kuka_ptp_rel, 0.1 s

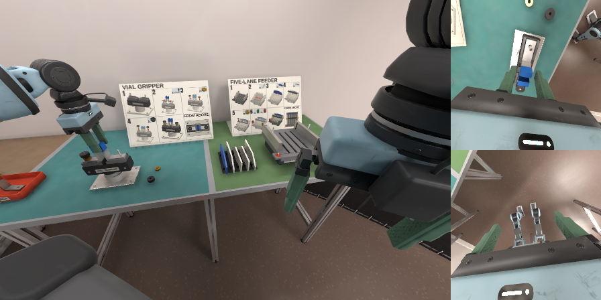R joints 132 21 -63 114 -66 113 -79, 359 -67 1085, 0 0 -100, 0 -100 0, 110. L joints 13 103 23 92 103 -94 129, 433 567 982, 0 0 -100, -84 -54 0, 38. Torso joints 355. Base. Camera 212 32 1269, 74 30 -61, 37 -93 0

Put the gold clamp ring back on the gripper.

L: PTP_REL {A1 -0.33, A2 1.40, A3 0.54, A4 -0.63, A5 1.25, A6 -0.21, A7 0.07}
